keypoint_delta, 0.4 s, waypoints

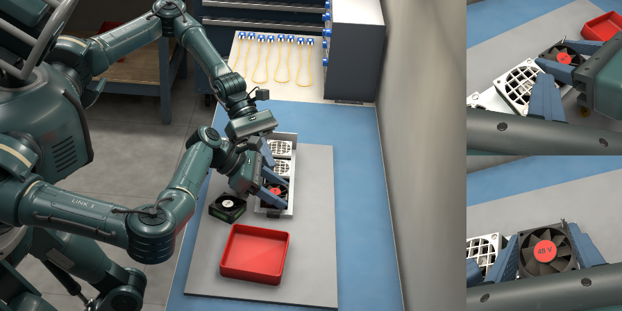R 126 878 1104, 82 56 -9, -11 0 -99, 59. L 102 849 1179, 44 52 -73, -85 0 -52, 0. Base. Camera 917, 1 58 82, 100 -2 0

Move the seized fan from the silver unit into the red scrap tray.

R501490501501495489503495509 L502520499493513507493513507 B500500500
